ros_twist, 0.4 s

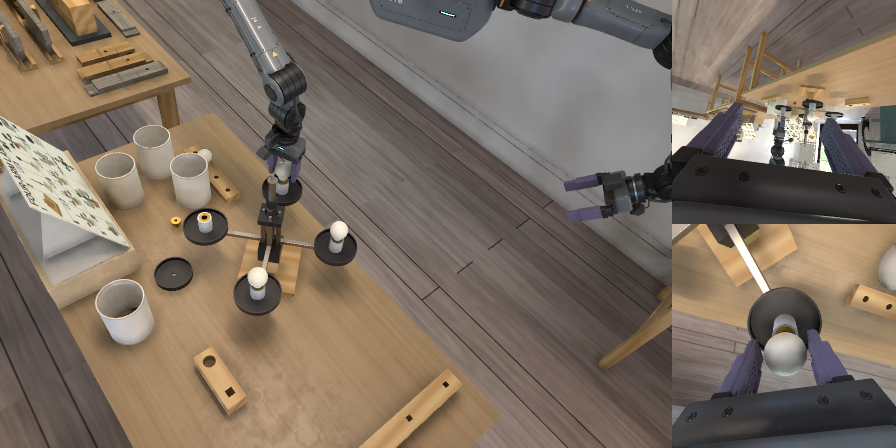R 426 -212 223, -1 -1 -100, -5 -100 1, 55. L 312 499 349, 7 -78 -62, 100 9 0, 94. Base. Camera 1275 128 1145, -62 -13 -77, -34 93 12

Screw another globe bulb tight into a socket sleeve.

right_twist: {linear: {x: -0.001, y: 0.000, z: 0.001}, angular: {x: 0.03, y: 0.00, z: 2.18}}
right_gripper: {position: 0.055}
left_twist: {linear: {x: 0.000, y: 0.000, z: 0.000}, angular: {x: 0.00, y: 0.00, z: 0.00}}
left_gripper: {position: 0.094}
cmd_vel: {linear: {x: 0.000, y: 0.000}, angular: {z: 0.000}}
